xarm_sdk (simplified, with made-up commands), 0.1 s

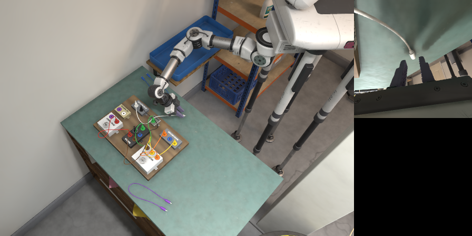R 641 124 33, -60 7 -80, -10 -99 -1, 28. Base. Camera 741 1018 1385, -5 -54 -84, -100 5 2
arm.set_servo_cartesian([640.8, 123.9, 32.6, -179.4, 37.0, -5.5])
arm.set_gripper_position(214)
base.move(0.0, 0.0, 0.0)

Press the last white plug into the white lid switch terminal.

arm.set_servo_cartesian([643.4, 122.7, 29.0, -179.3, 41.5, -5.0])
base.move(0.0, -0.1, 0.0)
